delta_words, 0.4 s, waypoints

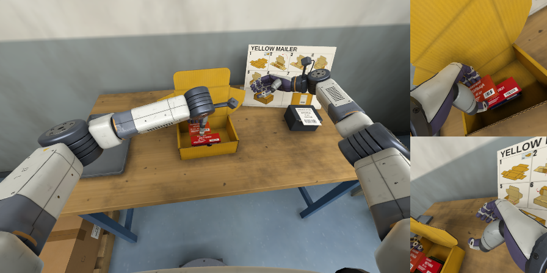R 224 408 624, -85 50 -15, -17 0 99, 54, tips 15 12 124, 21 81 126, 4 82 125, -12 82 122, -27 84 109. L -18 469 462, 0 100 -1, 17 -1 -99, 50, tips 14 -15 124, 21 -79 125, 4 -80 125, -12 -80 122, -27 -76 109. Base. Head -2 49. Camera 579, 0 75 66, 100 0 0

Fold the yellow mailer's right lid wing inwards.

R away 1 tipaway 0 open 1t500500500i500500501m500500500r500500500l500500500 L right 26 down 48 tipaway 0 close 15t500482497i500510499m499506499r500503500l500500500 B500500500
